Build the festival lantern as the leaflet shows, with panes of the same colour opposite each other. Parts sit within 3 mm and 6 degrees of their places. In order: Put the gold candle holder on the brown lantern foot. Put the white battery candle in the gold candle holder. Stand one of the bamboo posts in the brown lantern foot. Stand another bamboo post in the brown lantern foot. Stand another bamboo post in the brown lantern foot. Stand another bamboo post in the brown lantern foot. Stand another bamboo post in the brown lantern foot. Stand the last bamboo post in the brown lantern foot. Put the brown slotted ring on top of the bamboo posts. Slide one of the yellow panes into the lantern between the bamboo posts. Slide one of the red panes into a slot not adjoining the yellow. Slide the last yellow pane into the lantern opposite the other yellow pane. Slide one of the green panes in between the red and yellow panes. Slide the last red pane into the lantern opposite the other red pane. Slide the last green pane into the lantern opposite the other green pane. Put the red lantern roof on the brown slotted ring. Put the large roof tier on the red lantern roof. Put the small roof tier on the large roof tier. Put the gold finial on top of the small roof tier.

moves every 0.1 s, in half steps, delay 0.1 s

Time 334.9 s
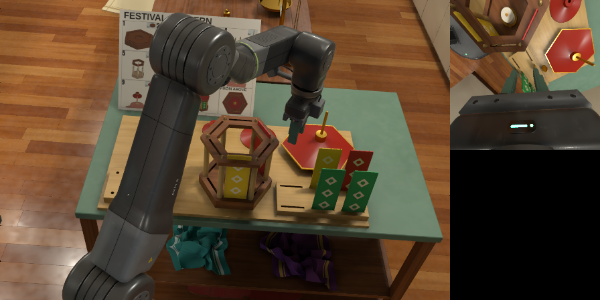C545 R550704469500600500546500589034e489608410

R562506501499462499500
R559508503500464500500
R555512505500468500500
R548516503501474499500
R537522502501484499500
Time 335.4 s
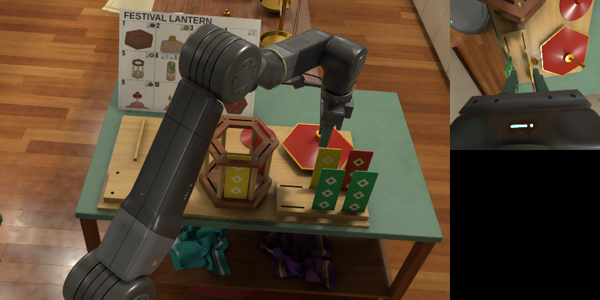C545 R566706469499600500513501599034e499616415

R524522503500492500500
R511520501
R503512500
R499506499
hold
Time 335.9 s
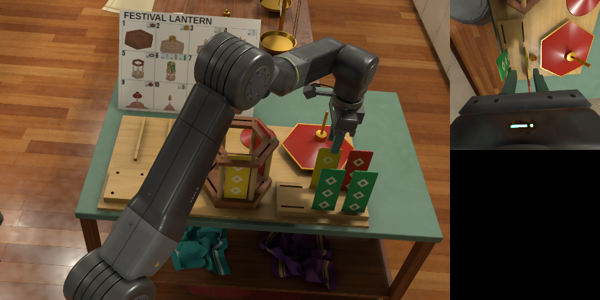C545 R573712470499600500505500600034e504621417

hold
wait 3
R496498498
hold
hold
hold
